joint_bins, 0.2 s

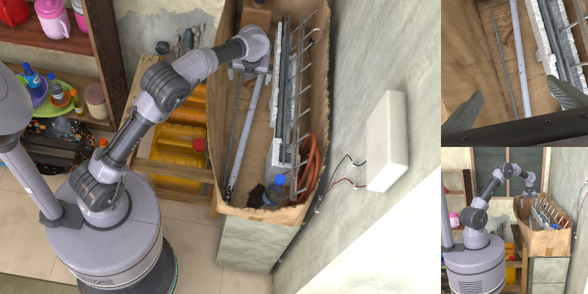R joints 39 40 67 -12 70 -62, 529 -370 497, 25 -5 -97, -1 -100 5, 110. Torso joints 68. Camera -432 -326 1765, 47 1 -88, 15 -99 7

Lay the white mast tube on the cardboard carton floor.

done
